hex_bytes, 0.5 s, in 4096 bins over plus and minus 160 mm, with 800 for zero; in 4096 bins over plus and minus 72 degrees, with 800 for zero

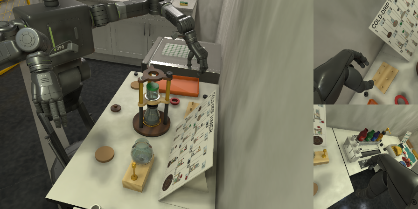R -279 461 534, 0 100 0, 45 0 -89, 69, tips 16 5 124, 21 90 125, 4 89 125, -10 40 66, -21 39 60. L 214 545 999, -1 100 -2, -72 0 69, 44, tips 15 -18 124, 24 -76 125, 6 -76 125, -10 -40 66, -22 -39 59. Base. Camera 803, 3 61 79, 100 -4 0

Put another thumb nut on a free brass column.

8008008008008008004758008008008008008008008008008008008008008008006587FE9DE80B7FC5CD8A3800800800800800800800800800800800800800800800800800800
